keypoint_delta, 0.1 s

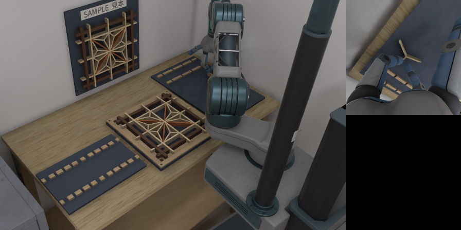R 205 903 1411, 0 100 0, -73 0 -68, 8, tips 0 -14 158, 129 0 133, 0 14 158, -126 0 136. Base. Camera 1759, 3 64 77, 100 -5 0

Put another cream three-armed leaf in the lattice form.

R500502500503500503497500497t500500500i500500500m500500500r500500500 B500500500
